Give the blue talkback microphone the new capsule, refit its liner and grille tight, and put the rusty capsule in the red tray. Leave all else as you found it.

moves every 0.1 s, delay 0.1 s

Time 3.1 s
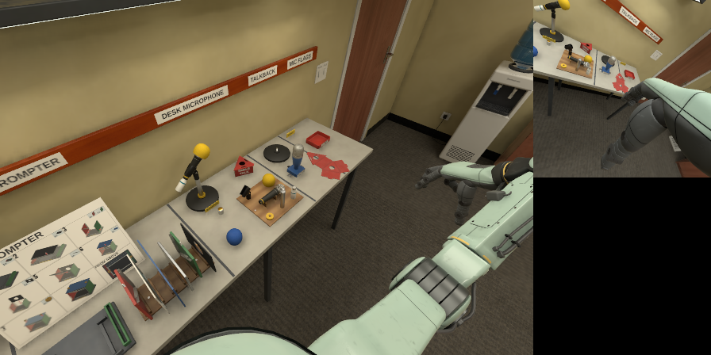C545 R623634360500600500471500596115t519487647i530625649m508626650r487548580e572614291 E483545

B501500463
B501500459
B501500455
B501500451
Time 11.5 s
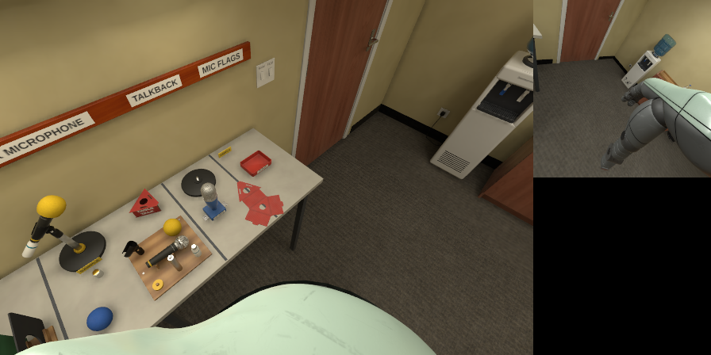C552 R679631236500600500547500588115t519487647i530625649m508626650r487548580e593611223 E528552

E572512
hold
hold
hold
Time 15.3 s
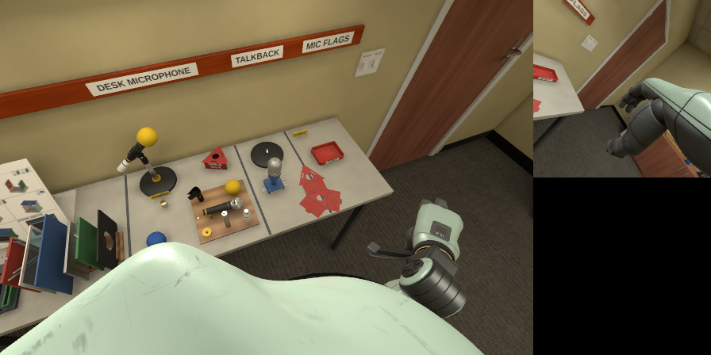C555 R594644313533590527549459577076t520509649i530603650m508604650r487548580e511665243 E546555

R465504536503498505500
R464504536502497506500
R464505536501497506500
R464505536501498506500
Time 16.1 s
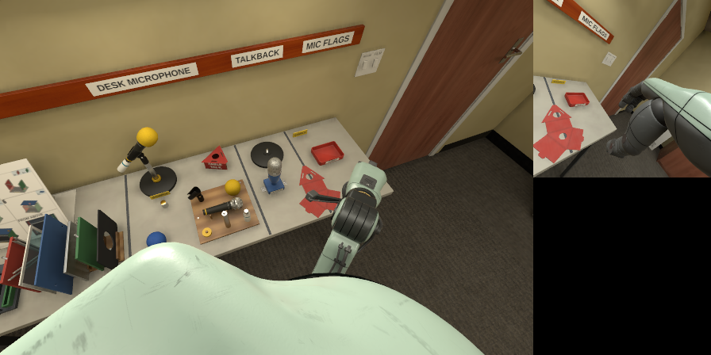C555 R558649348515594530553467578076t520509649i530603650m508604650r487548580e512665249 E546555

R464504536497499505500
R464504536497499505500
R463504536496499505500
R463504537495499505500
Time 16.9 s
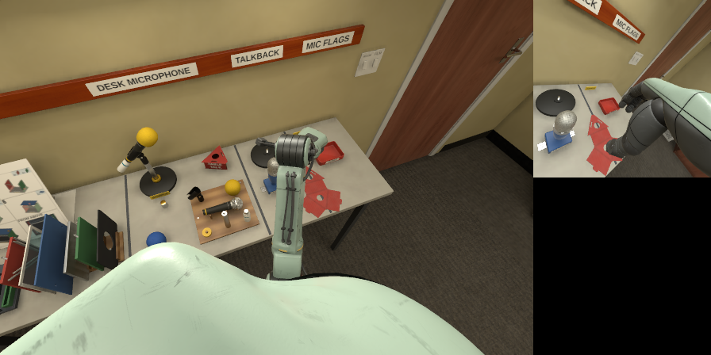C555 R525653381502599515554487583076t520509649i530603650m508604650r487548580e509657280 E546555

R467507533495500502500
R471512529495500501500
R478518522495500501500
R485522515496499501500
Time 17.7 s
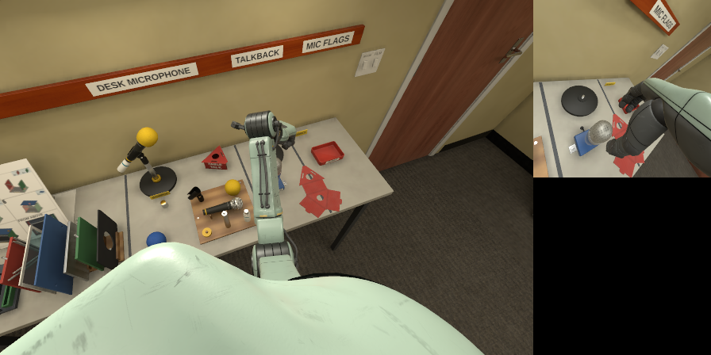C555 R509668396500600500555499584076t520509649i530603650m508604650r487548580e503651292 E546555

R500506500
R500502500
hold
hold
R500506501500510500500t500501500m500499500
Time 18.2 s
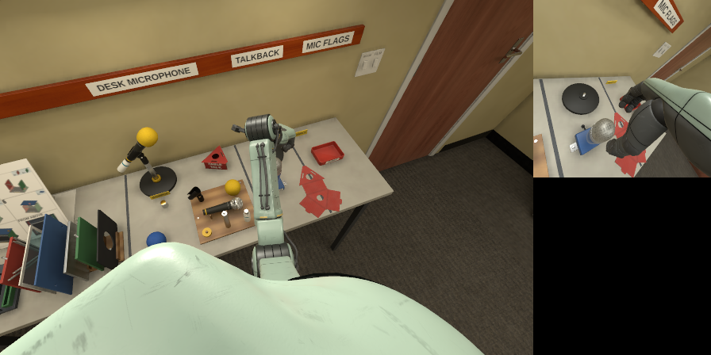C555 R509670396500600500554499584076t520509649i530603650m508604650r487548580e503652292 E546555

R501513502500520500500t500503500i500499500
R500515503500525500500t500513500i500494500m500494499r500500498
R500515503500527500500t500502500i500498500m500498500r499500500
R500514503500528500500t500509500i500495500m500494500r500500499
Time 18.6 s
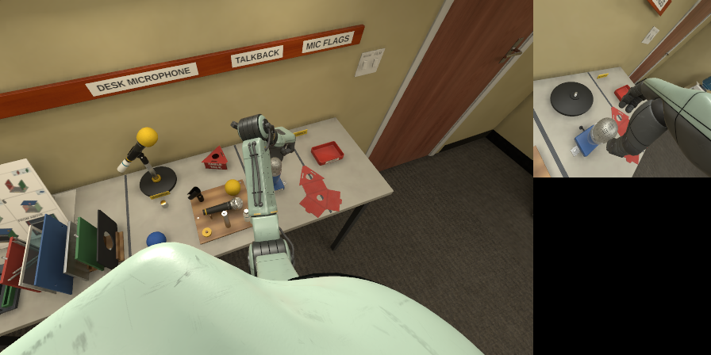C555 R509675397500600500577500563066t520515649i530600650m508600649r487548579e500649296 E546555

R500512502500529500500t500495500i501501500m500501501r500500501
R500511501500529500500
R500511501500529500500i500502500
R500511501499528500500
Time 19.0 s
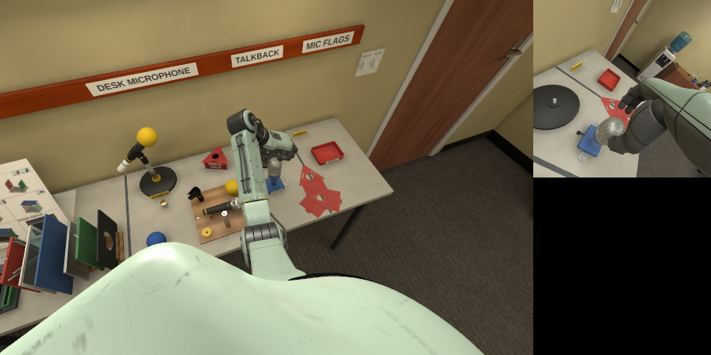C555 R510680398500600500596500529067t520514649i531600650m508600650r487548579e497644302 E546555

R500511501499528500500
R500511500500528500500
R500511500500526500500
R500511500500523500500
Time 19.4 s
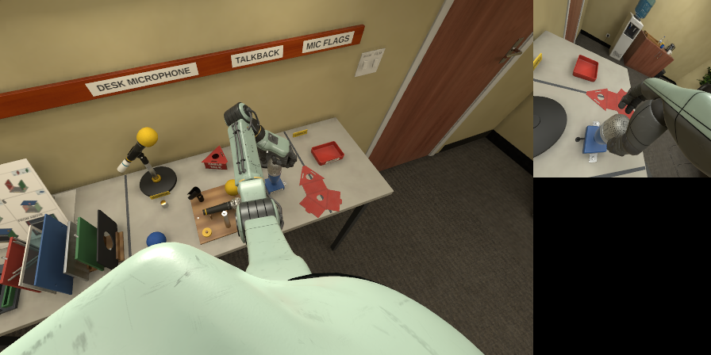C555 R509686398500600500599500485070t520512649i530600650m508600650r487548580e494633314 E546555

R500510500500519500500
R500509500500517500500
R501508500500514500500
R501507500500511500500
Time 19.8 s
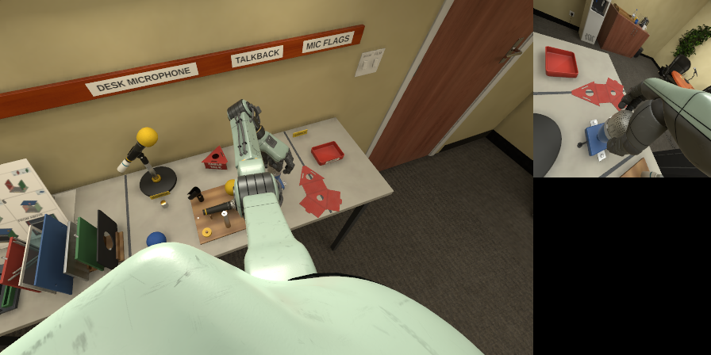C555 R509691398501600500588499452070t520512649i530600650m508600650r487548580e494618326 E546555

R500506500500508501500
R500503500500504501500
hold
hold
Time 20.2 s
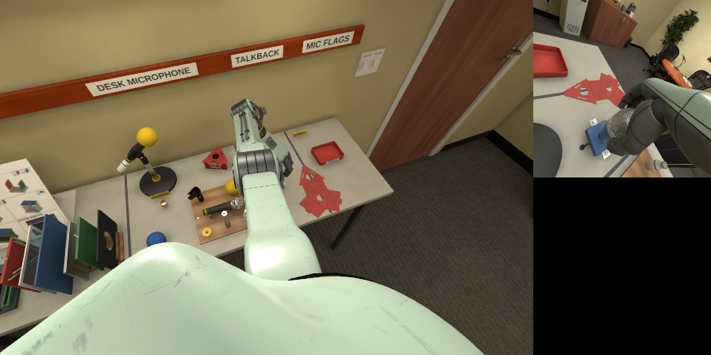C555 R510693398500600500582500443070t520512649i530600650m508600650r487548580e494610331 E546555

hold
R498497499t500501500i500499500m500499500
R497495498500499500500t500505500i500496500m500495500
R498497498500498500500i500495500
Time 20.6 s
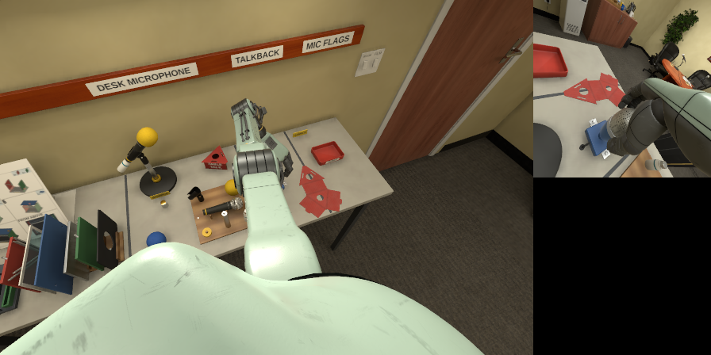C555 R509692398500600500583500444069t520512649i530600650m508600650r487548580e494613329 E546555

Ri500495500m500494500
R500500499500499500500t500504500i500495500m500494500
R500500500500498500500t500504500i500495500m500494500
R500500500500498500500t500504500i500495500m500494500
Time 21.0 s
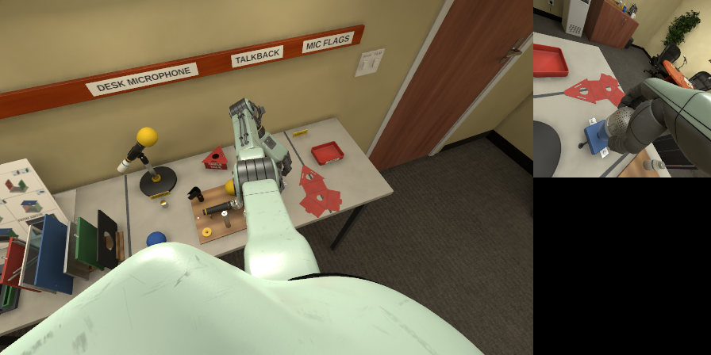C555 R509692398500600500584500445058t520517649i530594650m508593650r487548580e494615328 E546555

R500500500500498500500t500504500i500495500m500499500
Rt500504500i500495500
R500500500500497500500t500499500i500494500
R500500500500491500500t500508499i500496499m500494498
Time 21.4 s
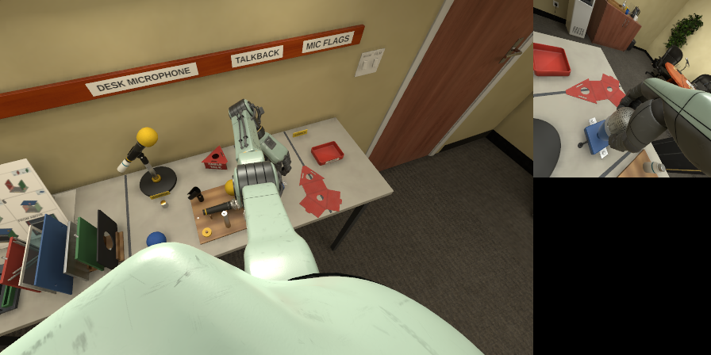C555 R509692398500600500585500448051t520520649i530589650m508591651r487548580e494617327 E546555

R500500500500484500500t501526494i499488497m500485495r500500497
R500500500500480500500t503542488i498481495m500479493r500500496
R499499499500480500500t502545485i498478494m500478492
R500499499501479499500t499545485i498477494m500477493r500500497
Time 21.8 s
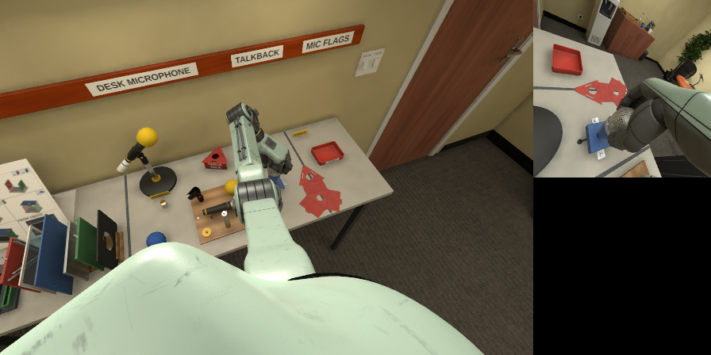C555 R509692397500600499596500471046t524523649i531587650m507588649r487549576e494630317 E546555

R500499500501474500500r500500497
R501499500500469500500r500500497
R501499500500466500500t497544484m500477492r500500497
R501499499501464500500t498545484i497479494m500478492r500501497
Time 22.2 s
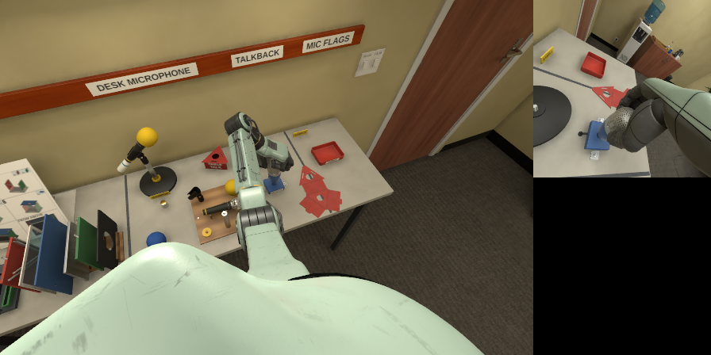C555 R508692398500600500600500506045t524522649i531586650m507588650r487549573e495640307 E546555

R501499499501462500500
R501499498500462500500r500501497
R502499498500463500500
R502499499501464500500
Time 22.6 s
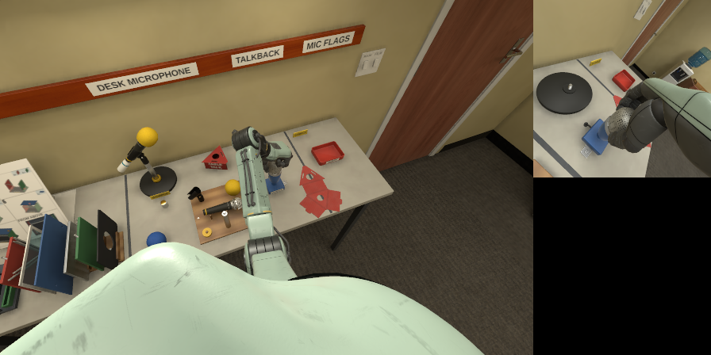C555 R508692397500600499581500559046t522522649i532586650m508588650r487550570e500651293 E546555

R503498499501466500500t499545484r500502498
R503498499500467501500
R503498500500468501500
R504498500501469501500
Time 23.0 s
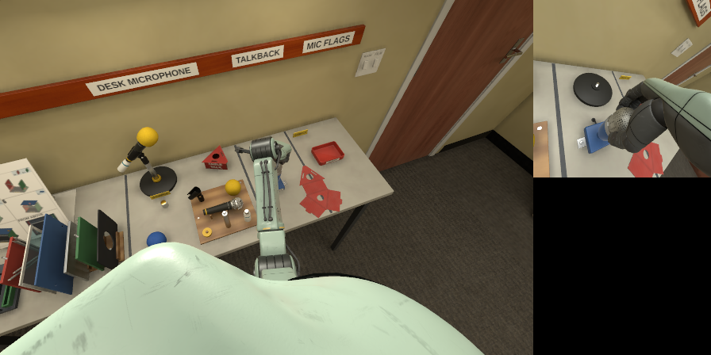C555 R508692397501600499539501592046t522522649i532586650m508588650r487551567e506655285 E546555

R504498500501469501500
R504498500500469501500
R504498501500469501500
R504498501500468501500
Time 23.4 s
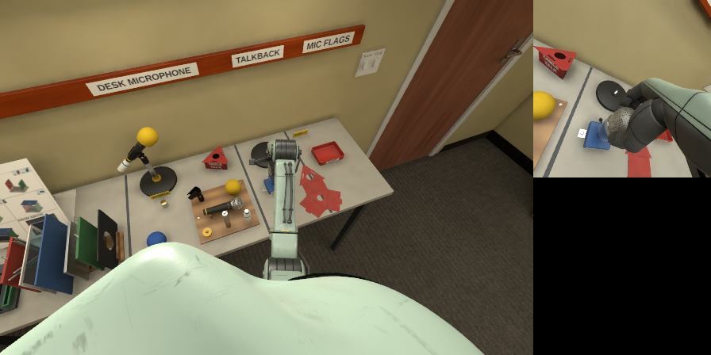C555 R508692397501600500491500600046t522523649i532586650m508588650r487552567e511655284 E546555

R504498501500467501500t498545484
R504498502500466501500
R504497503499464501500
R504497503499463500500
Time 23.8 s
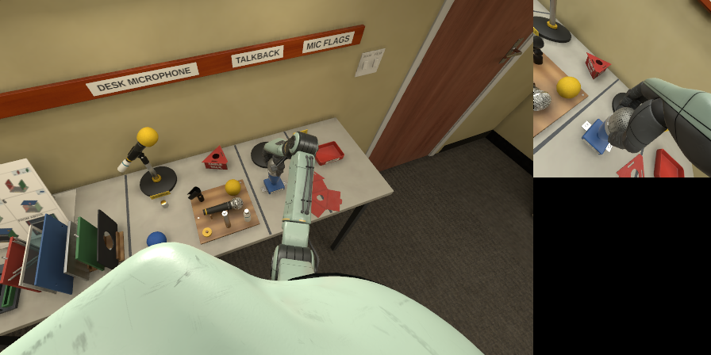C555 R508692397501600500438500578046t522523649i532586650m508588650r487552567e518649295 E546555

R504497503500463501500
R504497503500465501500
R504497504499466500500
R503497504499469500500
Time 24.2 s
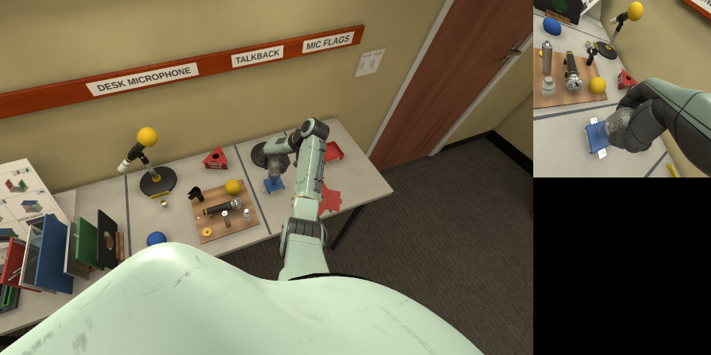C555 R508692397500600501406500533046t522523649i532586650m508589650r487552567e522638310 E546555

R502497504500475501500t497544485i497478494
R502497504500479500500
R502497505499481499500
R502497505499481500500
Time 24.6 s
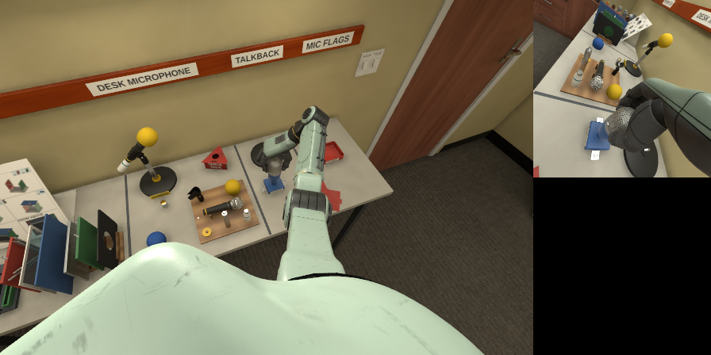C555 R508692397500600500400500495046t521523649i532586650m508589650r487552567e523626321 E546555

R501497505500483500500
R501497505500490500500
hold
hold
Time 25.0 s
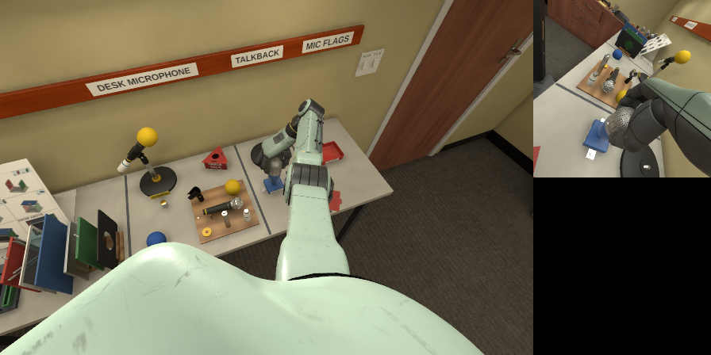C555 R508692397500600500403500475046t521523649i532586650m508589650r487552567e523617327 E546555

hold
R501498504t498523495i498489498m500487497
R501500504t501500500i500499500m500499500
R500500504500502500500t500499500i500501500m500501500
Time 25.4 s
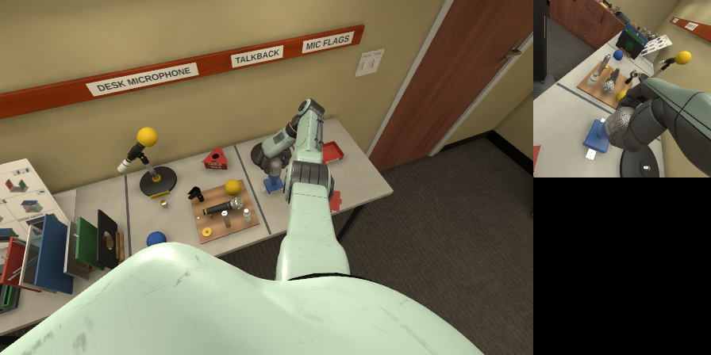C555 R508692397500600500403500475047t522523649i533587650m509590650r487552567e523616328 E546555

R500500504500503500500
Rt498500500i499500500
R501500501500504500500t499500500i499499500m500501500
R501500500499511499500t499496500i499502500m500504500r500500501
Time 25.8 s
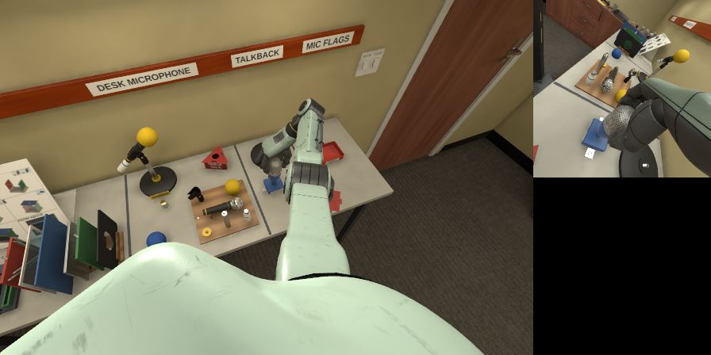C555 R508692398500600501402500478052t522521649i533591650m508591650r487552567e523618326 E546555

R501500499499518500500t499493499i498506499m500509499r500498506
R501500499500521500500i498509499r500497508
R500500499500521500500t499496500i498508500m500504500r500497508
R499500500500522501500i499502500m500499500r500499506
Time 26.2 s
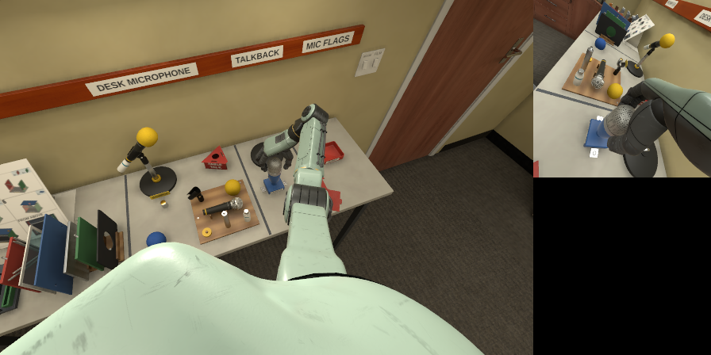C555 R509692397501600500400501508066t521514648i531599650m508600650r487549575e523631316 E546555

R499501500500527501500r500500504
R500501499500532500500t499501500r500500503
R500500499500534500500i500499500
R500500499500535500500
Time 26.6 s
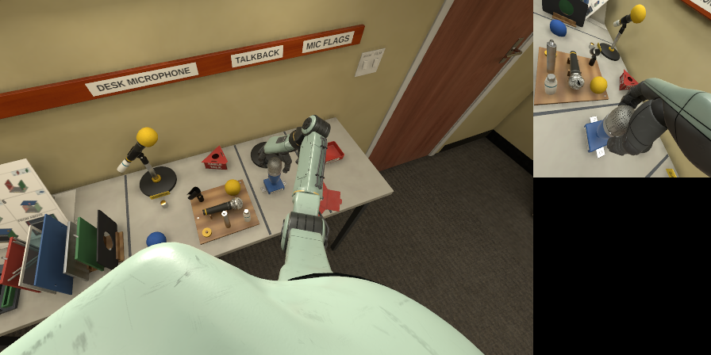C555 R508692397500600500415500552065t520514649i530598650m508598650r487548579e520644302 E546555

R500500500500535500500
R499500500501535500500
R499500500500534499500
R500501500500533499500
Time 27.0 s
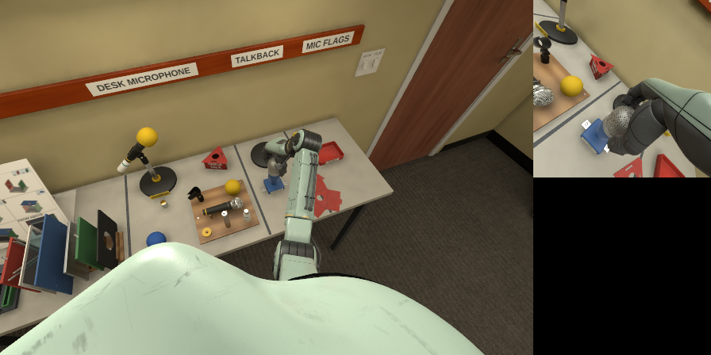C555 R509692397500600500454500589065t520514648i530598650m508598650r487548579e515652290 E546555

R500500500500533500500
R500500500500532500500
R500501500500531499500
R499501500500532499500
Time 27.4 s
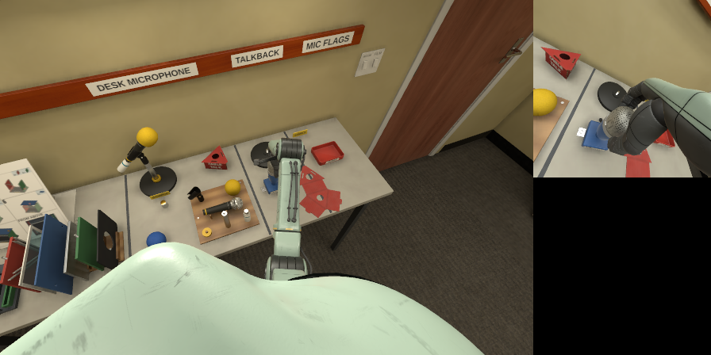C555 R509691397499600500497500600065t520514648i530598650m508598650r487548579e511655285 E546555

R499501500500532499500
R500500501500531499500
R500500501500531499500
R499500500499533499500
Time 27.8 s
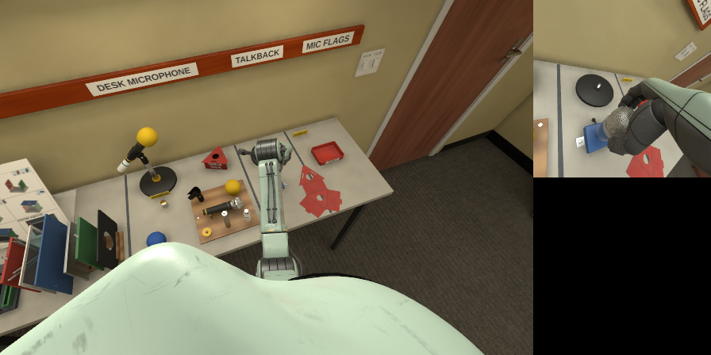C555 R509691398499600501544500590065t520514648i530598650m508598650r487548579e506656284 E546555

R499501500499535500500
R500501501499535500500
R500501500499536499500
R499500500499538499500
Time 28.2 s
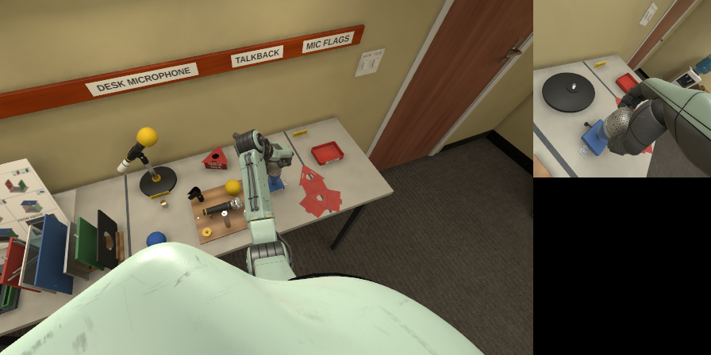C555 R509692397499600501584500554065t520514648i530598650m508598650r487548579e500651292 E546555

R499500500499538500500
R499499500499536500500
R500499500498534500500
R500500500499531500500
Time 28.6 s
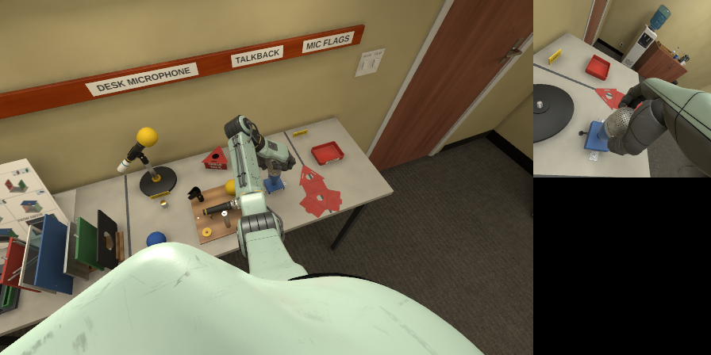C555 R508692397500600501600500494065t520514648i530598650m508598650r487548579e494637310 E546555

R501500500499524500500
R500499500499518500500
R500499500500517500500
R500499500500516501500
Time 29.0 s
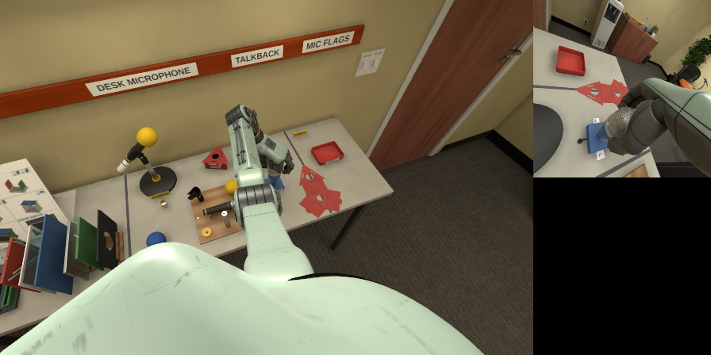C555 R508692398500600500594500465065t520514648i530598650m508598650r487548579e493628319 E546555

R500499500499516501500
R500499500499515500500
R501499500500509500500
hold
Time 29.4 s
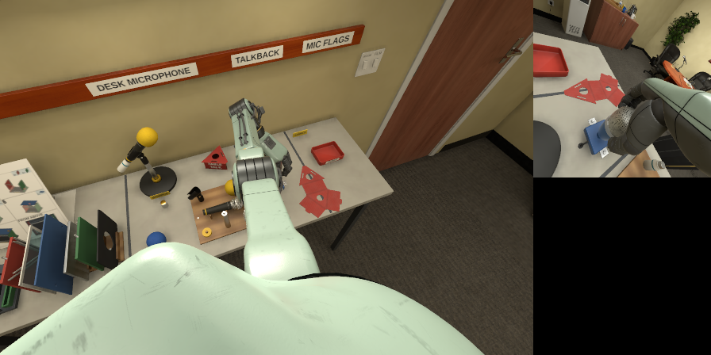C555 R508692397500600500583500444065t520514648i530598650m508598650r487548579e494614328 E546555

hold
hold
R499500500500499500500t500502500i500498500m500498500
R500500500500498500500t500505500i500495500m500495500
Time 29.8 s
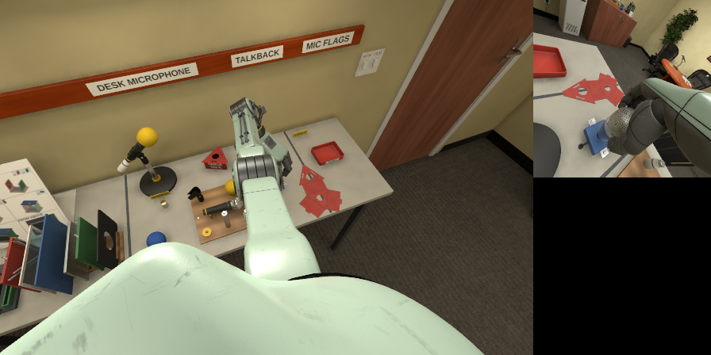C555 R509692398500600500582500443065t520514648i530598650m508598650r487548579e494613329 E546555

R500500500500498500500
Rt500505500i500495500m500495500
R500500499500498500500t500504500i500495500m500495500
R500500500500497500500t500504500m500495500
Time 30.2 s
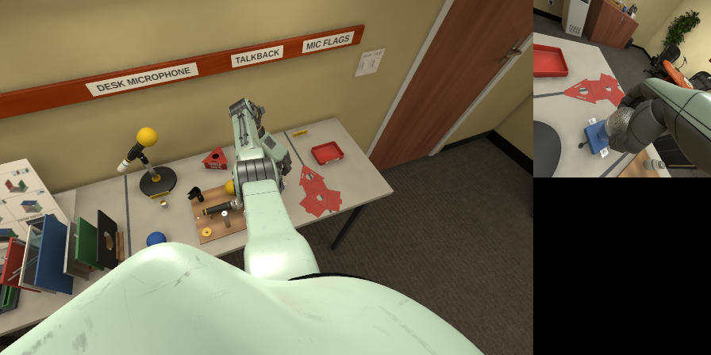C555 R508692397500600500584500446053t520520649i530591650m508592650r487548579e494616327 E546555

R500500500500491500500t500499500i500496500m499500500
R500500500500484500500i500496500m500501500
R500500500500481500500t500505499i500498500m500496499
R500500500500481500500t501517498i500494499m500491498r500501497
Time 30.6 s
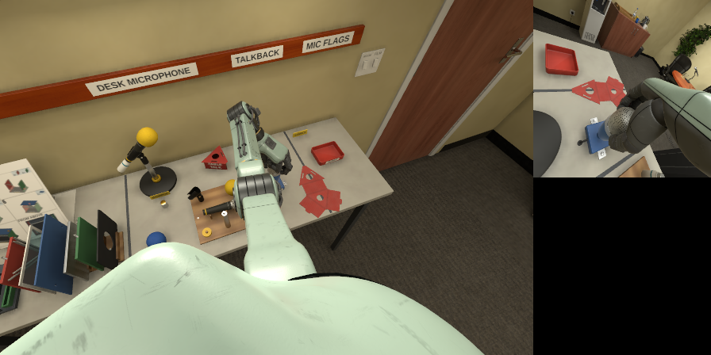C555 R509692397500600500592500461052t520519649i530589650m508592650r487548579e494623323 E546555

R500500499500481500500t502527495i499489498m500487497r500500496
R500500499501476500500t501528494i499487497m500487496
R500500499501470499500t501529493i499486497m500485496r500500497
R501500499500467499500i499486497r500500497
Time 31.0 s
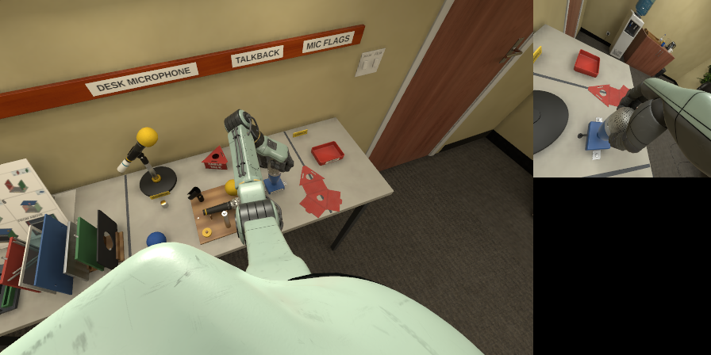C555 R508692397500600500600500502047t521522648i531588650m508589650r487548575e495639308 E546555

R501500499500465500500r500500497
R501500499500462500500r500501497
R502499499501461500500r500501497
R502499499501463500500
